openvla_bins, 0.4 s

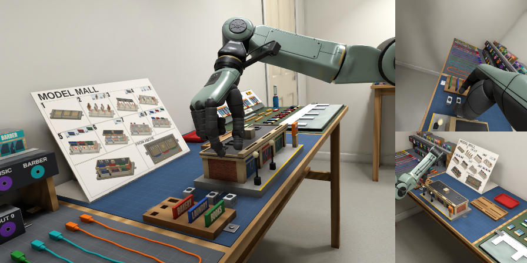R 64 29 605, 23 97 7, -75 22 -62, 17, tips 20 31 149, 20 82 150, 8 53 90, -13 49 80. Base. Camera 281, -10 -97 -21

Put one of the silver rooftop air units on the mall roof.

124 161 116 121 98 120 39 128 128 128 128 128 128 128 128 128 128 128 128 128 128 128
